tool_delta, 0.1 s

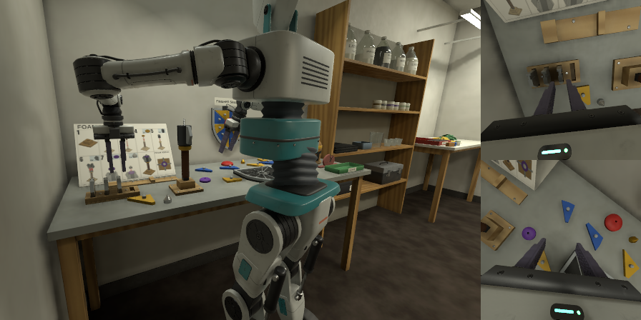R -69 191 1153, -33 92 19, 50 0 87, 78. L -464 226 827, 0 100 0, 85 0 52, 29. Base. Camera 1100, 1 21 98, 100 -3 0

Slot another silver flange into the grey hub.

R500500500 L500500504500500500500
